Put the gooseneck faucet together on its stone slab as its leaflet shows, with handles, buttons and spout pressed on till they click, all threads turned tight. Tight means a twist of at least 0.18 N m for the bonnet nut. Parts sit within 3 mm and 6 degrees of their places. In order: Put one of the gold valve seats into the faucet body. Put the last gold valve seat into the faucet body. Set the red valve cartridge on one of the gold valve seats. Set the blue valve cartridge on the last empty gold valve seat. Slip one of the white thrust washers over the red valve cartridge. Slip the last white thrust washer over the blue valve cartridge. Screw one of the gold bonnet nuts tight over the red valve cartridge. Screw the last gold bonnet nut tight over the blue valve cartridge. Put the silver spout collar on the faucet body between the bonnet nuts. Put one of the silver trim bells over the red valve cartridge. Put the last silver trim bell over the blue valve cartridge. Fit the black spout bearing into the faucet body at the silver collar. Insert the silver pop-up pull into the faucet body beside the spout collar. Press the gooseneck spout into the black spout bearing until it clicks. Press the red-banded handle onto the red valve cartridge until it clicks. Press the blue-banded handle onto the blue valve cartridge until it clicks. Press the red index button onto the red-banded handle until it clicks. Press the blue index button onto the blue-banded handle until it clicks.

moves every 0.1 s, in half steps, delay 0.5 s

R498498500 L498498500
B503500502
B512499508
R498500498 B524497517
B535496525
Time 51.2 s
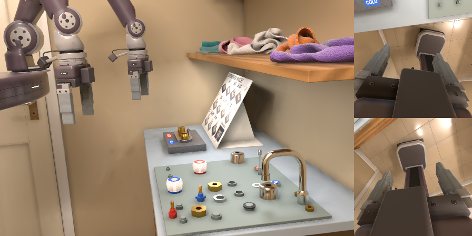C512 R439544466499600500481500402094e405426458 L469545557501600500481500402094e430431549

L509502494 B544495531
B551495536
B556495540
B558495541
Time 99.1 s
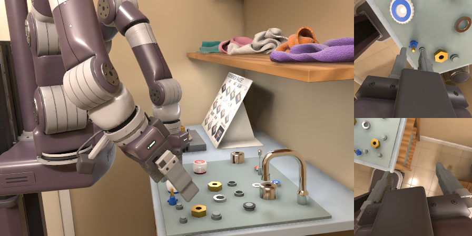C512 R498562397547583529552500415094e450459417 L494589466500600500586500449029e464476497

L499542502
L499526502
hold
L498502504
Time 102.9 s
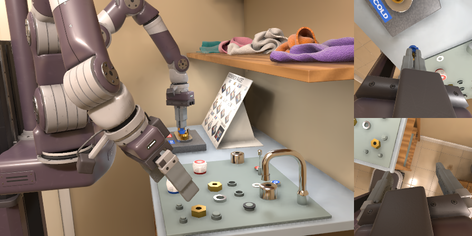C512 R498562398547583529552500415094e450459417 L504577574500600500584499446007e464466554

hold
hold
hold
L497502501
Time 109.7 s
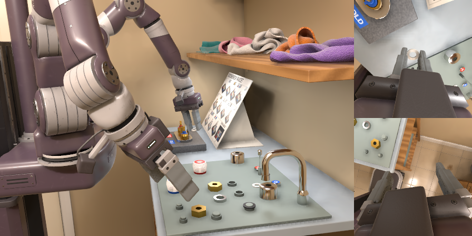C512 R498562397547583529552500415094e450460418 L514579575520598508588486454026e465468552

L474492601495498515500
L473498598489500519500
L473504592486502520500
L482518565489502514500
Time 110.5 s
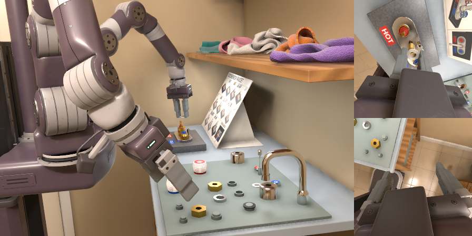C512 R498562398547583529552500415094e450460418 L504576615507600505590496457026e463474572

hold
L500502500
L501508498499500502500
L499522497
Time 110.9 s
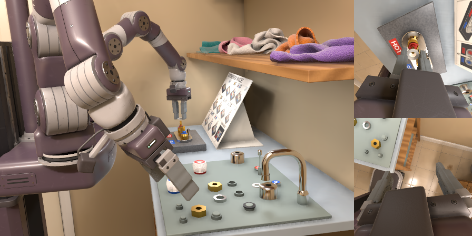C512 R498562398547583529552500415094e450460418 L502580623501600501590499456026e466482580

L498532499
L500530500
L498522499
L498518499
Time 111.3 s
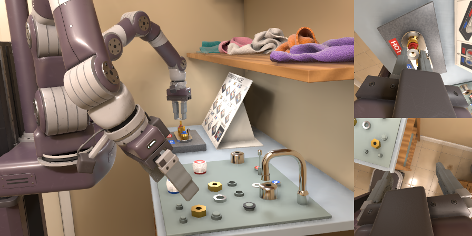C512 R498562398547583529552500415094e450460418 L502581623500600500590500456026e466482581

L498514499
L498508499
hold
hold
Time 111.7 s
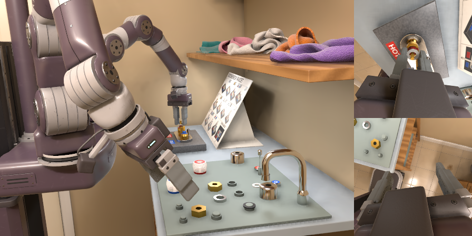C512 R498562398547583529552500415094e450460418 L503587623500600500590500456026e468485582

L498498499500500500510
L498498499500500500508
hold
hold
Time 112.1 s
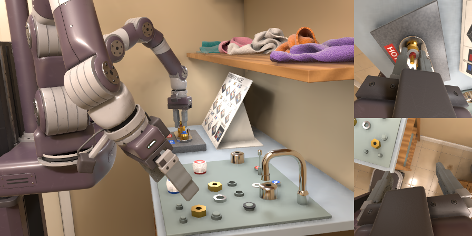C512 R498562398547583529552500415094e450460418 L503590623500600500590500456026e468487583

L499482497504500497500
L501454498507498495500
L509434486514500489500
L518430462521504484500
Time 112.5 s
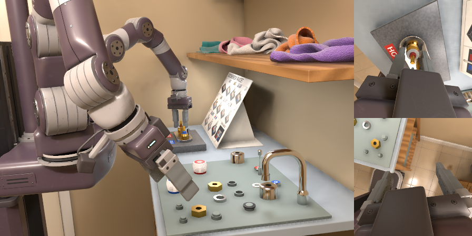C512 R498562398547583529552500415094e450460418 L503590623500600500590500456034e468487583

L529444441526508479508
L533468427524510478500
L535488424522512477500
L537498424521514475500
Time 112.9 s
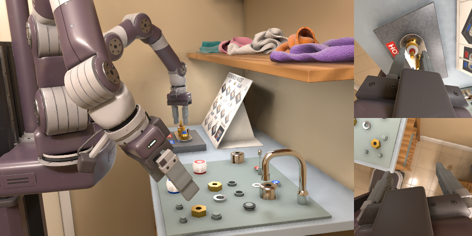C512 R498562398547583529552500415094e450460418 L503584622503600504590499457034e467484581

L539504419516516477500
L539508410511518483500
L539512406506520487500
L538514403503520490500
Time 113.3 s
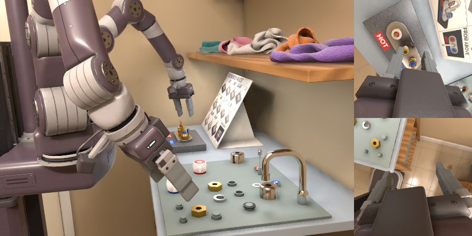C512 R498562397547583529552500415094e450460418 L510574609519596522587494451042e462471566

L538514403501520494500
L540512404500520496500
L540512404498520495500
L540514404498520495500
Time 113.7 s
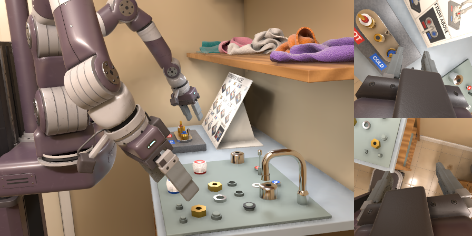C512 R498562398547583529552500415094e450460418 L519575590537588529578488439042e458471553

L538514403499520493500e511520472
Re500500500 L537512405499520493500e511522472
L540512404498518495500
L540512404498518495500
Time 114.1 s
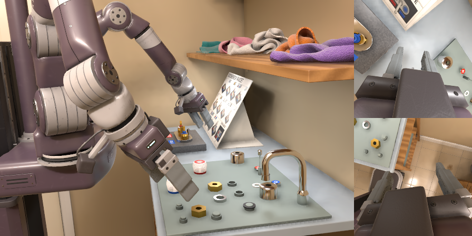C512 R498562398547583529552500415094e450460418 L529578566546586523566484427042e455479542

L540512404497516492500
L540512404497516492500
L537512405498514499500
L536512407501512512500
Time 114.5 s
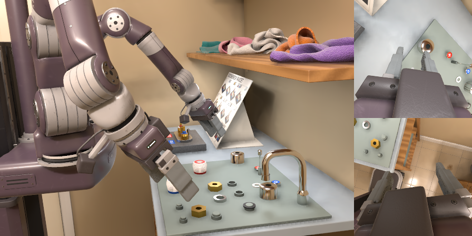C512 R498562397547583529552500415094e449460419 L536580547552584517556482419042e457483537

L535514406503510521500
L534518407504506524500
L532520407507506523500
L530522410509506522500
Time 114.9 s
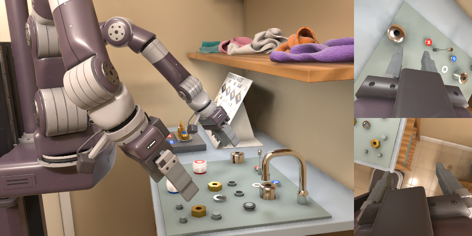C512 R498562397547583529552500415094e450460418 L545583525557582510545479413042e460490530

L524524423508504520500
L515528447506500514500
L509522473503500508500
L503508490501500503500
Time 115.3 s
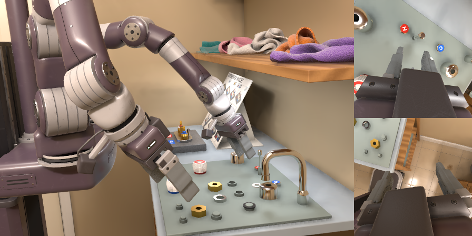C512 R498562397547583529552500415094e449460419 L553587504544589509542488410042e474491519

hold
hold
hold
hold
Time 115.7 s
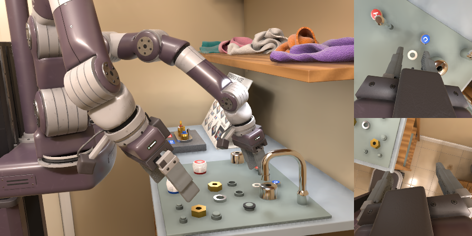C512 R498562397547583529552500415094e449460419 L557593489532594514542500409042e485501507

hold
L498498504
hold
hold
hold
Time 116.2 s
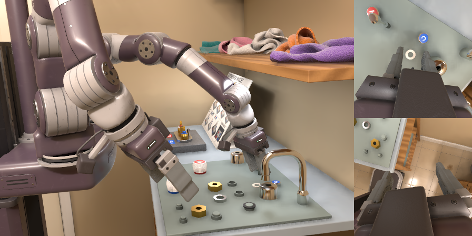C512 R498562397547583529552500415094e449460419 L558593489532594514542500409042e486503506

L496506503496500509500
L494514504491500518500
L496526503493500514500
L498538504497500507500
L497536501
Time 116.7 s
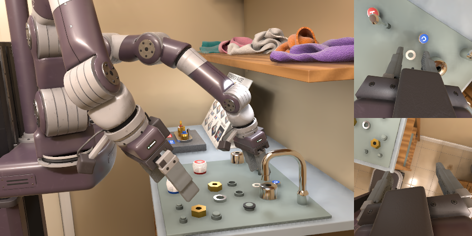C512 R498562397547583529552500415094e449460419 L558593489532594514542500409042e486503506

L497526501
L497512501
hold
L496502503500500500473
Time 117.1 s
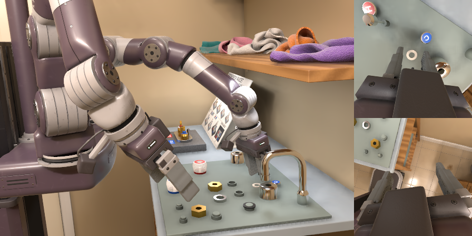C512 R498562397547583529552500415094e449460419 L557598489523597511542500409042e489506507

hold
hold
hold
hold
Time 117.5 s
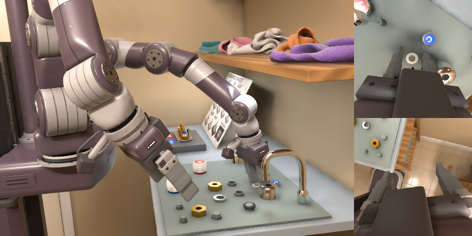C512 R498562397547583529552500415094e449460419 L557602489522597510542500409041e491510507

hold
L498474504
L496448509498500499500
L483440539495506491500
L467452573494514486500
L457464593495514487500
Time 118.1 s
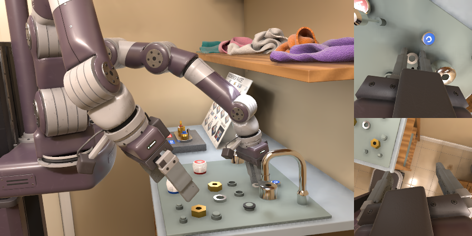C512 R498562397547583529552500415094e449460419 L557602489523597510542500409025e490510507

L456474596497510492500
L457480597499506497500
L457482597503506499500
L457482599
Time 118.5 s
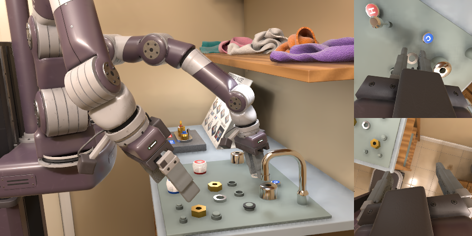C512 R498563397547583529552500415094e449460419 L555593495527596507538496408025e484497514

L454482600503502499500
L453482602503500499500
L456482601504498500500
L456482601506498501500
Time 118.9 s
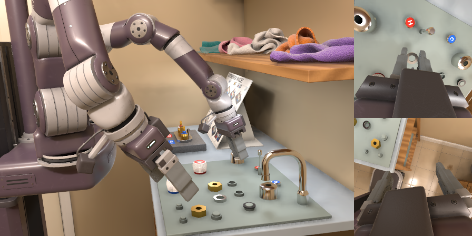C512 R498562397547583529552500415094e450460418 L547588513533594502531491405025e477488523

L456484601506496501500
L456484601504494502500
L455484603504494502500
L456484601505494503500
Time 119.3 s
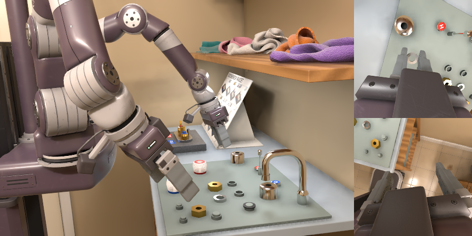C512 R498562397547583529552500415094e450460418 L537584534535594503529492405025e470480534

L453484602505492503500
L453482602505492504500
L453484602504492506500
L454490600501494512500
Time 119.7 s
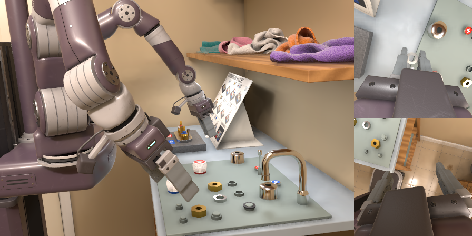C512 R498562397547583529552500415094e450460418 L527580558534594507532495405025e461475545

L456498594497494514500
L466512570497496512500
L479522543498498508500
L490518520500500504500
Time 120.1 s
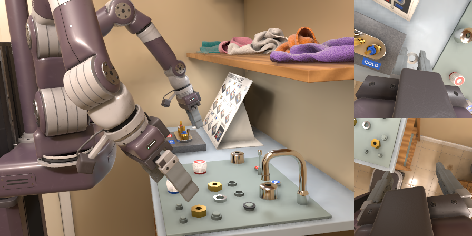C512 R498562398547583529552500415094e450460418 L518577577533594511536498407025e456473550

hold
L497498501
hold
hold
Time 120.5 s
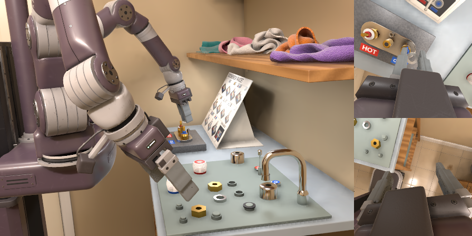C512 R498562398547583529552500415094e450460418 L509577596525596510539500408025e456475558

L500502500
L502508501499500502500
L500520500
L500530500
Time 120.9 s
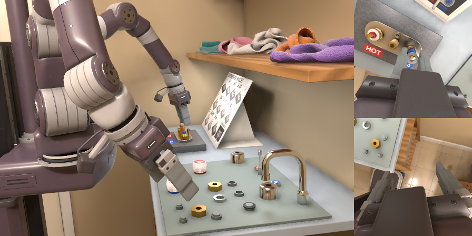C512 R498562398547583529552500415094e450460418 L508580598523597510539500408025e457476561

L497532501
L497524501
L498518499
L498514499
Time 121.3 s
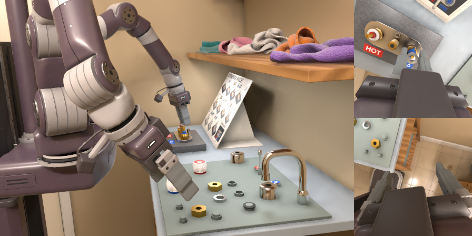C512 R498562398547583529552500415094e450460418 L508581599522597510539500408025e457477561

hold
hold
hold
hold
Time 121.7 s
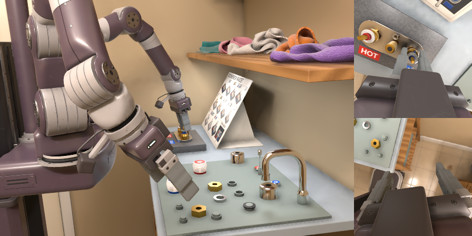C512 R498562398547583529552500415094e450460418 L508587599522597509539500408025e460480563

hold
L499500497
hold
hold
hold
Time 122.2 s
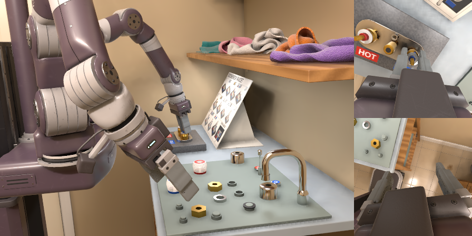C512 R498562398547583529552500415094e450460418 L508589599522597510539500408025e461481564

L500498500500500500510
L500498500500500500508
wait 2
L498482499
L497454496500498500500
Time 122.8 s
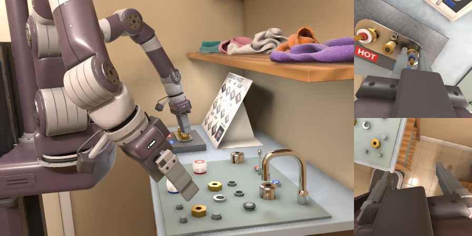C512 R498562398547583529552500415094e450460418 L508589598522597510539500408025e461481564

L497436479497500501500
L498432450496504503500
L502446423496510505516
L501472405496516505500
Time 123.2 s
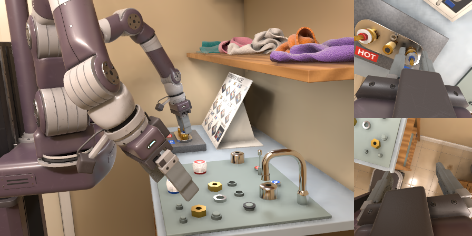C512 R498562398547583529552500415094e450460418 L508589598522597510539500408033e461481564

L500492398496520505500
L499506397496522505500
L500512395496522505500e505492467
Re502496496 L500512394496524505500e515486469
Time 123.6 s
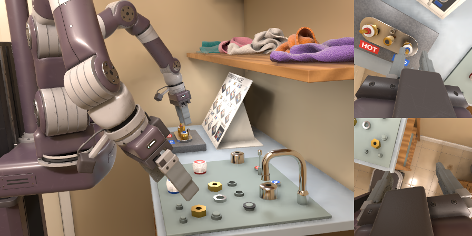C512 R498562398547583529552500415094e450460418 L508575591521597508538500407033e454472555

Re500500500 L501512396496526505500e517490470
L499514397497526505500
L500514395497528505500
L500514395497530505500
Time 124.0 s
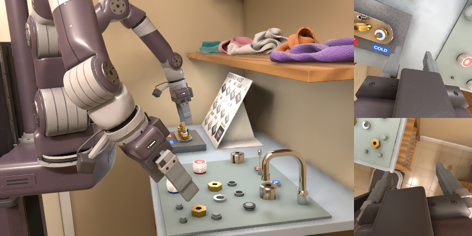C512 R498562398547583529552500415094e450460418 L508574572519598504526499403049e453470548

L500514395497528505500
L500514395497528505500
L500512395498528504500
L500512395498528504500
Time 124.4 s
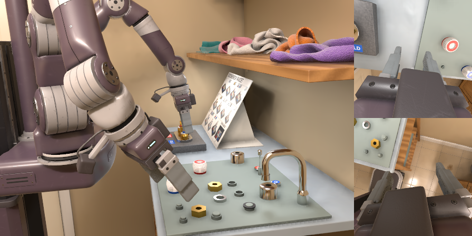C512 R498562398547583529552500415094e450460418 L509577549516599500508499400049e455468540

L499514397498526504500
L500514398498524504500
L500512398500522504500
L500512400500522504500
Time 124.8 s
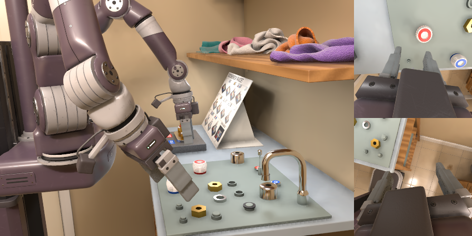C512 R498562397547583529552500415094e450460418 L509580523510599497484499401049e460470529

L500514398500520504500
L499514397500518504500
L499514397501516503500
L500514398501514503500
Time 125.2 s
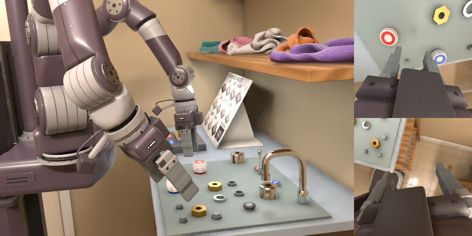C512 R498562397547583529552500415094e450460418 L510583501507600496466499406049e465474518

L500516400501514503500
L501520402499512502500
L500524418499508502500
L499528442500506500500
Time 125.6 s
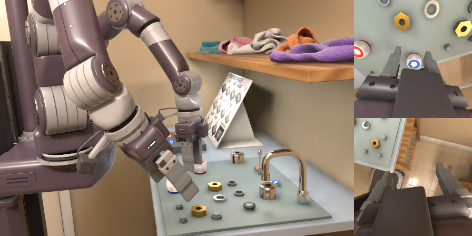C512 R498562397547583529552500415094e450460418 L510586481503600498454499411049e468478509

L499522466500502500500
L497510488
hold
hold
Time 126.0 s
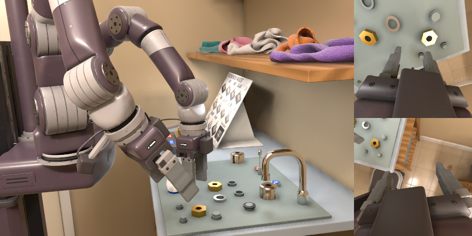C512 R498562397547583529552500415094e450459418 L510589459501600500446500416049e470487495

hold
L500524500
L500546500
L499542502
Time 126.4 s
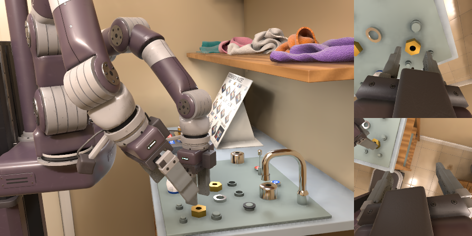C512 R498562397547583529552500415094e450459418 L510594450500600501444501417049e472494489

L498530504
L498514504
L499502502
hold
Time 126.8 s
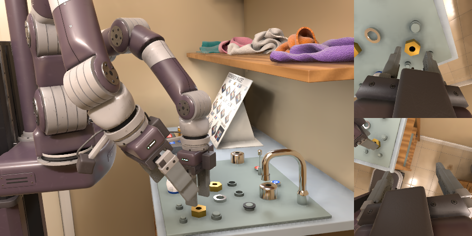C512 R498562397547583529552500415094e450459418 L510596450500600500444500417049e472495489

L497498501500500500474
hold
L499498502
hold
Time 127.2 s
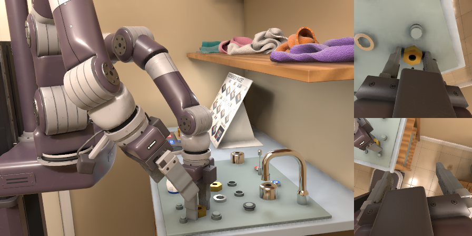C512 R498562397547583529552500415094e450459418 L510603450500600500444500417049e474500487

hold
hold
hold
hold
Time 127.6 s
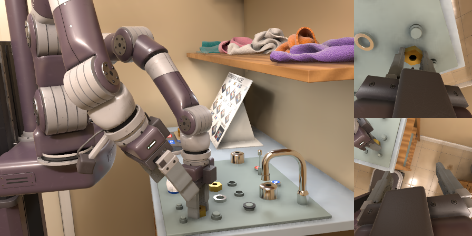C512 R498562397547583529552500415094e450459418 L511603450500600500444500417035e474500487

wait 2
L499470502
L497446510500498500500
L495446547500486500500
L494458586500472500500
L494470604500466500500
L493480606502464501500
L494486604502464501500
L494488599502464501500
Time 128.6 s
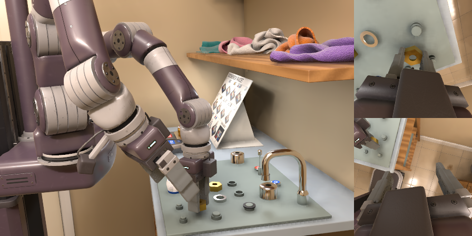C512 R498562397547583529552500415094e450459418 L511597451500600500445500417035e473496489

L494490595502464501500
L495490593502464501500
L494490590502462501500
L493490588502462501500
